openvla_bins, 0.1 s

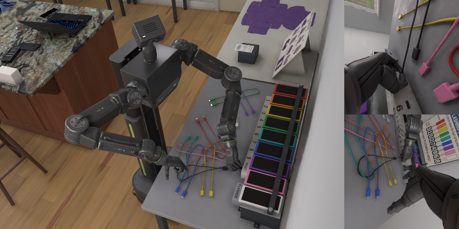R 22 263 1472, 22 87 43, 94 -32 15, 57, tips 13 -8 104, 13 86 105, 5 37 62, -9 34 56, -18 33 50. L 314 258 1595, 60 70 39, 40 -68 61, 0, tips 16 -31 88, 16 -43 90, 5 -37 54, -8 -34 49, -18 -34 44. Base. Camera 1370, -11 -69 -71

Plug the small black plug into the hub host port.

128 128 128 128 128 128 130 128 131 124 128 124 124 128 128 128 128 128 128 128 128 128 127 127 128 128 128 128 22 128 135 130 127 121 130 128 128 129 128 128 129 128 128 130 128 128 128
